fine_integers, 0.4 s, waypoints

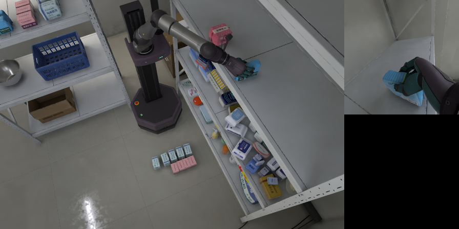R 704 399 1399, 0 81 -58, 99 7 10, 27, tips 17 23 125, 21 66 126, 4 66 126, -13 62 123, -28 62 110. Camera 1296 -212 2365, -46 13 -88, 38 92 -6
70435,39894,139925,-15663,-17661,-9083,2729,1697,2327,12498,2103,6553,12594,415,6558,12616,-1312,6168,12267,-2758,6159,10958

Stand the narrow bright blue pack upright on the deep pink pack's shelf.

70425,39901,139888,-15664,-17660,-9081,8072,1489,-758,12419,2107,9926,12547,408,9560,12623,-1277,9975,12188,-2782,9928,10490
